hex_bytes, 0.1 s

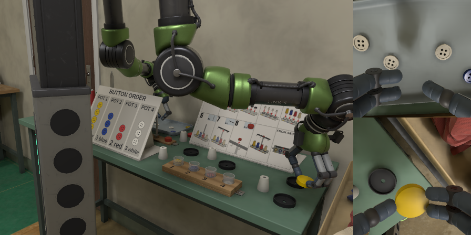R 331 336 639, 2 100 -4, 30 -4 -95, 33, tips 0 -26 129, 12 24 131, -12 24 130. L -67 384 1322, -2 100 3, 68 3 -74, 23, tips 0 21 130, 12 -20 131, -12 -20 131. Base. Camera 429, 1 27 96, 100 -3 0

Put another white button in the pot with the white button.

800800800800800800DB580080080080080080080080080080A7D8808800800800D02800800800800800800800800800800800800
